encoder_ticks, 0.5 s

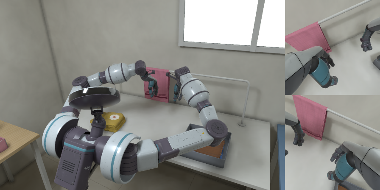R joints 124 46 -62 95 77 -91 50, 816 -198 1069, -17 19 -97, 99 0 -17, 39, tips 21 28 153, 30 88 154, 6 88 154. L joints 137 30 -82 92 81 -84 67, 816 -11 1070, -17 -19 -97, -98 -1 18, 40, tips 21 -28 153, 30 -88 155, 6 -89 155. Torso joints 292. Base. Camera -554 -666 1816, 79 43 -44, 46 -89 -4
3456,2574,1338,3132,2921,1012,2618,39,21,28,153,30,88,154,6,88,154,3609,2387,1118,3091,2964,1097,2815,40,21,-28,153,30,-88,155,6,-89,155,292,0,0,2048

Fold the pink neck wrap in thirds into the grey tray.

3504,2488,1342,3044,2876,1031,2607,39,21,28,153,30,88,154,6,88,154,3637,2407,1137,3021,2952,1126,2727,41,21,-27,153,29,-88,155,6,-89,154,291,0,0,2048
